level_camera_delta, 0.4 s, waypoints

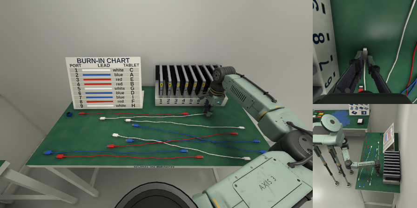R 297 526 483, 0 100 0, 5 0 -100, 11. Base. Head 0 43. Camera 1350, 0 69 73, 100 0 0

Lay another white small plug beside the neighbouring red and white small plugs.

R556466461500500500489 B500500500
